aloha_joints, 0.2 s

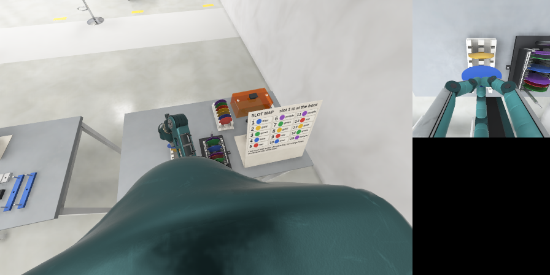R joints -1 10 110 31 -93 135, 460 66 1020, 0 0 -100, -57 -82 0, 0, tips 0 -7 152, 6 4 152, -8 5 153. Torso joints 845. Base. Camera 91 -17 1720, 44 -13 -89, -28 -96 0
[-0.024, 0.180, 1.916, 0.548, -1.628, 2.363, 0.00, 0.000, -0.007, 0.152, 0.006, 0.004, 0.152, -0.008, 0.005, 0.153, 0.845, 0.000, 0.000, 0.000]

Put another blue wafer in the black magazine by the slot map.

[0.040, 0.152, 1.980, 0.546, -1.700, 2.332, 0.00, 0.000, 0.004, 0.146, -0.007, -0.004, 0.143, 0.009, -0.005, 0.142, 0.845, 0.000, 0.000, 0.000]
